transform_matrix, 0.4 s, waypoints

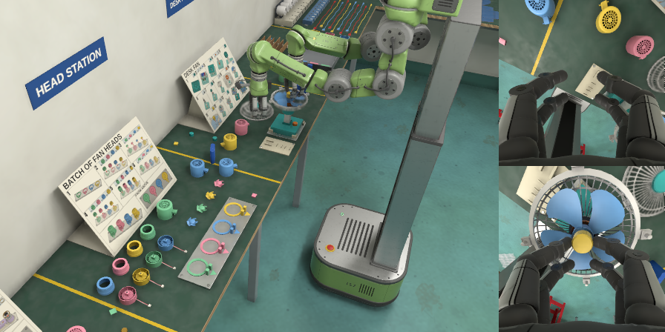R 453 -34 190, -4 2 -100, 66 -75 -4, 25, tips 18 -19 147, 18 22 147, -18 19 147, -18 -19 147. L 526 215 219, 0 0 -100, 50 -87 0, 39, tips 18 28 146, 18 -27 147, -18 -28 146, -18 28 147. Base. Camera 3 1636 1197, 28 -72 -64, -92 -38 3
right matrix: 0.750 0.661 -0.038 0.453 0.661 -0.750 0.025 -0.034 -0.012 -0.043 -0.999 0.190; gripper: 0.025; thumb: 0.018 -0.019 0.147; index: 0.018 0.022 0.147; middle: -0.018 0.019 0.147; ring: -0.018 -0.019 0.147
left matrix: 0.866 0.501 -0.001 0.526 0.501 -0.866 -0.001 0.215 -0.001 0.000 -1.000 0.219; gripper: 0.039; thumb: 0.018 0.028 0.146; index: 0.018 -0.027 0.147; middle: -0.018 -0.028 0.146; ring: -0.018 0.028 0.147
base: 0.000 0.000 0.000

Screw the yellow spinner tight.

right matrix: 0.773 0.633 -0.038 0.453 0.634 -0.773 0.025 -0.033 -0.013 -0.043 -0.999 0.190; gripper: 0.007; thumb: 0.018 0.001 0.136; index: 0.018 -0.010 0.131; middle: -0.018 -0.010 0.132; ring: -0.018 0.010 0.132
left matrix: 0.866 0.501 -0.001 0.526 0.501 -0.866 0.000 0.215 -0.001 -0.001 -1.000 0.219; gripper: 0.040; thumb: 0.018 0.027 0.147; ring: -0.018 0.028 0.146
base: 0.001 0.001 0.000
